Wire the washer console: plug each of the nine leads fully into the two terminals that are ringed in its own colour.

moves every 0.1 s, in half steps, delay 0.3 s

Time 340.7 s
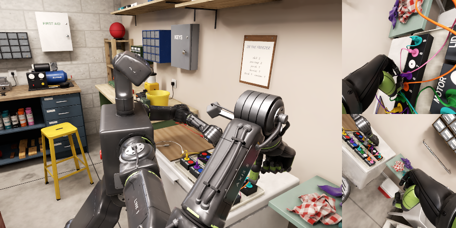C520 R557577360500600500570500572012t518528607i517566608m506544574r490540566l479539560e502583309 L577650484503593536400500507000t517465606i519447608m506457574r490459566l479461560e515602537

L495532503m500500497r500500497l501499497
L496534502m500500497r500500497
L495538503m500500497l500500498
L495540503500500506500m500500497r500500497l500500498
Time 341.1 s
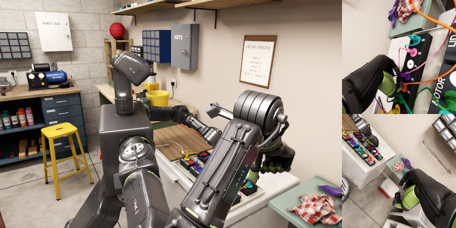C520 R557577360500600500570500572012t518528607i517566608m506544574r490540566l479539560e502583309 L577652483504593536400501507000t517464605i519447606m506457571r490460563l479461557e514603537

hold
L496542505503500508500i503514494m500500497r500499497l500499498
hold
Lm500500497r500499498l500499498
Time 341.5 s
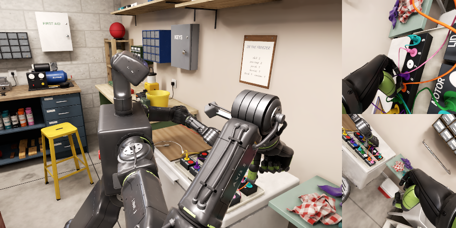C520 R556577360500600500570500572012t518528607i517566608m506544574r490540566l479539560e502583309 L577652484504594535400502507000t517464604i519446605m506456567r490460560l479460554e514604537

hold
hold
Lm500499499r500499499l500499499
L495528503t502486494i502511495m500499500r500499500l500499500
